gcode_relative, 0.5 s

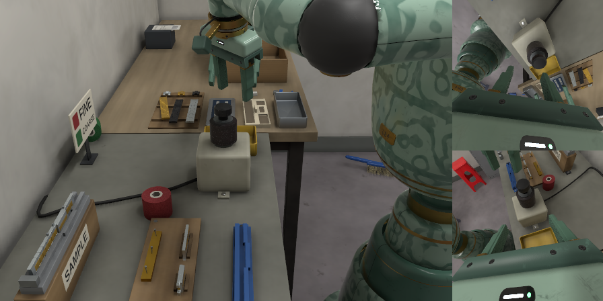R 421 -212 183, 24 73 -64, 95 -31 0, 84. L 441 -74 219, -10 -19 -98, 57 -82 10, 56. Base. Camera 583 705 528, -14 -86 -49, -99 16 -2

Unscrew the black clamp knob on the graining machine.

T2 G91 G1 X19.5 Y-21.5 Z-2.0 A10.0 B-4.9 C-8.0 S56.2
